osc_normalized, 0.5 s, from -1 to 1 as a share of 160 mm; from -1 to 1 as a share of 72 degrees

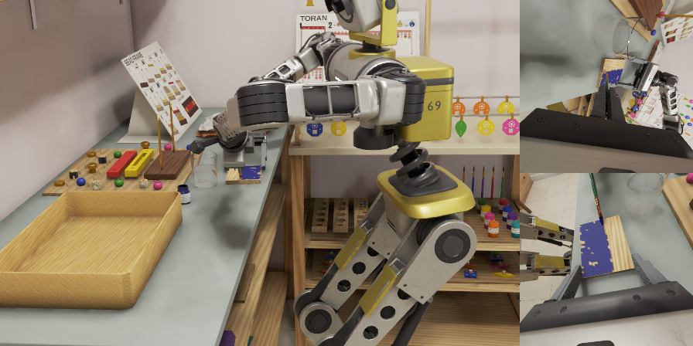R 300 -301 17, 13 73 -67, 98 -18 0, 89. L 338 -116 89, -14 -77 -63, -11 -62 78, 5. Base. Camera 506 1539 591, -13 -94 -31, -99 14 -4

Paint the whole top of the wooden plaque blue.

[0.000, 0.000, 0.000, 0.000, 0.000, 0.000, -0.43, 0.022, 0.113, 0.046, 0.000, 0.000, 0.000, 1.00, 0.000, 0.000, 0.000]
